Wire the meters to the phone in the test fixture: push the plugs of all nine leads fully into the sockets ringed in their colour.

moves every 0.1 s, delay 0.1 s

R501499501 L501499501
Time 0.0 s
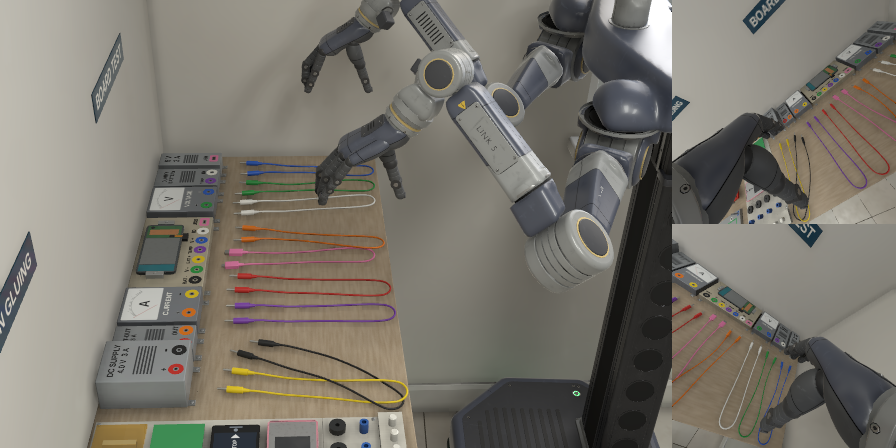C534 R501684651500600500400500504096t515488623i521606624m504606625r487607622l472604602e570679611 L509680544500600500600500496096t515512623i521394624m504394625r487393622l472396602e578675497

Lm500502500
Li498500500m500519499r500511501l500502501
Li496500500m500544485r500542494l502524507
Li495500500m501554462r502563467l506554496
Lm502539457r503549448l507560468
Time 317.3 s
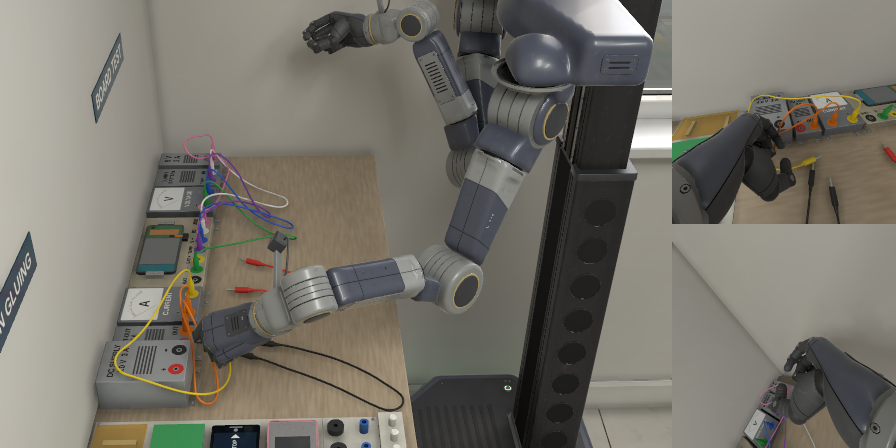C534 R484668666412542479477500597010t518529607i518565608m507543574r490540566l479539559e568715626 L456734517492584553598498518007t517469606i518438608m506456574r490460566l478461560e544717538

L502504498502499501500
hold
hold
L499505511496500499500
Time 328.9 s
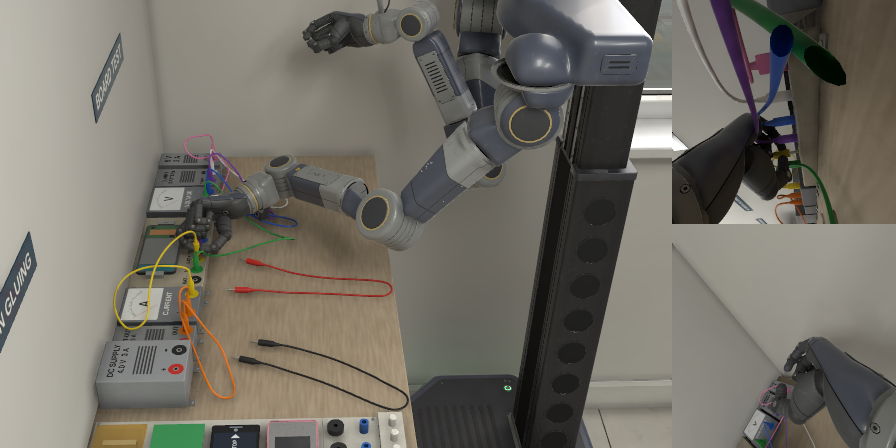C534 R484669666412542479477500597010t518529607i518565608m507543574r490540566l479539559e568715626 L434740588475544414596524485000t515463606i519444608m506455563r490457556l478458551e523709569

L502504502
L502507502
L502510502500500500500
L503512502
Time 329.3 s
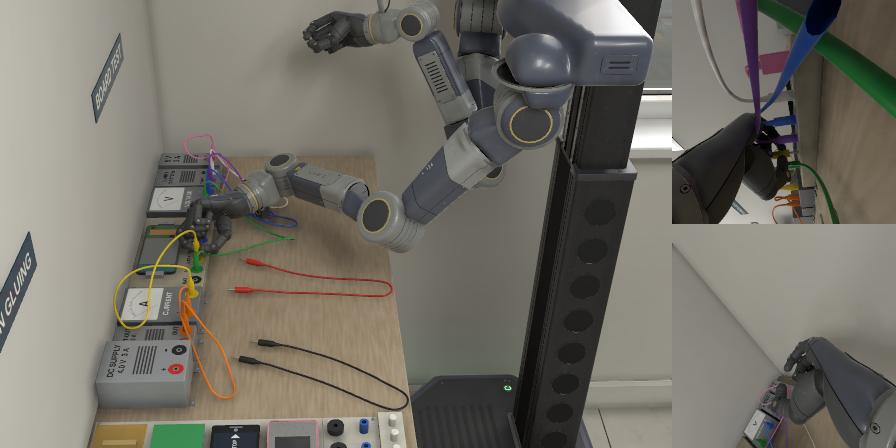C534 R484668666412542479477500597010t518529607i518565608m507543574r490540566l479539559e568714626 L434740588474546415596523484000t514463606i519444608m506455563r490457556l478458551e523710568

L503513501
L503513500
L504515500
L504517500
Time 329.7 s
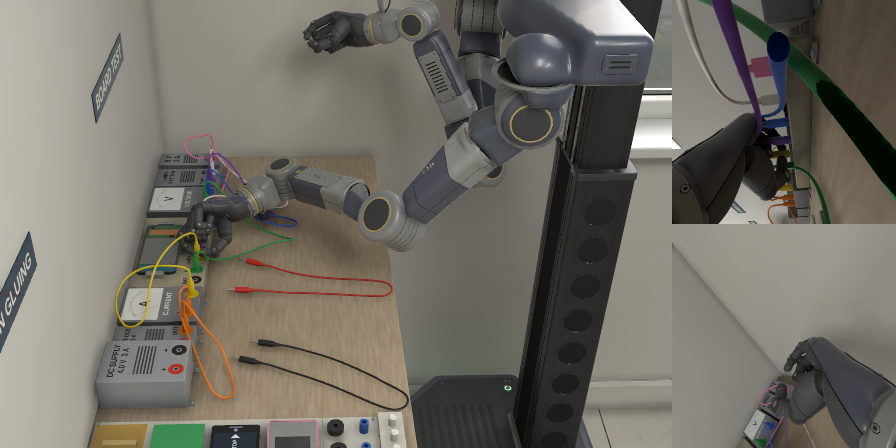C534 R485668666412542479477500597010t518529607i518565608m507543574r490540566l479539559e568715626 L434743589474547416596525484000t513462606i519444608m506455563r490457556l478458551e523710569

L504520500
L504521499
L504521499
L504520499
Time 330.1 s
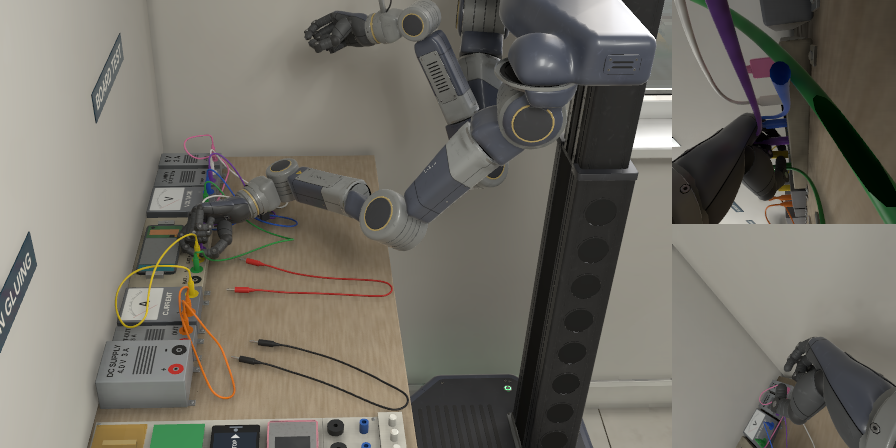C534 R485668666412542479477500597010t518529607i518565608m507543574r490540566l479539559e568715626 L434743589473548417595526485000t511462606i519444608m506455563r490457556l478458551e523710570

L503512499
L502506499t509477484i505523483
L502505499e497497501
L502505500
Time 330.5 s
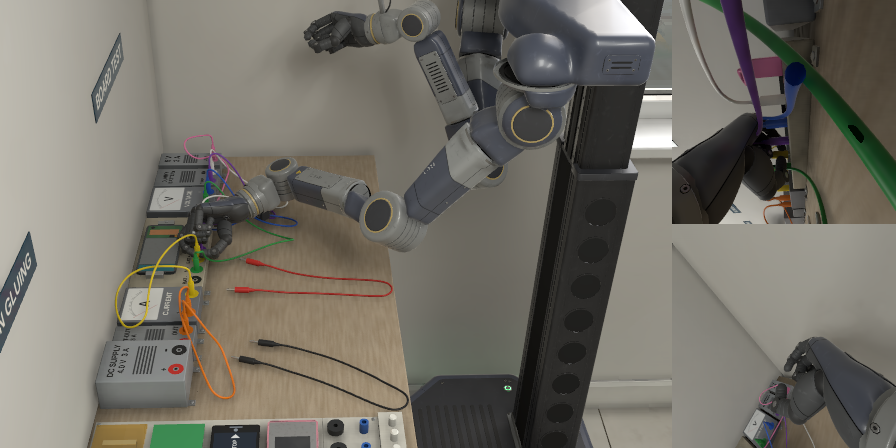C534 R485669666412542479477500597010t518529607i518565608m507543574r490540566l479539559e568715626 L434743589474550417596525485000t512462606i519444608m506455563r490457556l478458551e524710569

Lt509476483
hold
L502505500
L502504500500501501500
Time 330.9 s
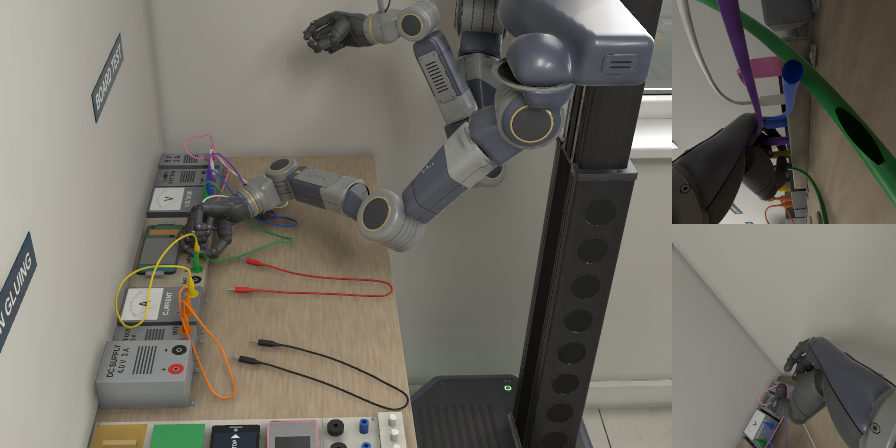C534 R484668666412542479477500597010t518529607i518565608m507543574r490540566l479539559e568714626 L434743589474549417596525484000t512463606i519445608m506455563r490457556l478458551e523709569

L502503500502501503500
L503506500501501502500
L504509500
L504512500
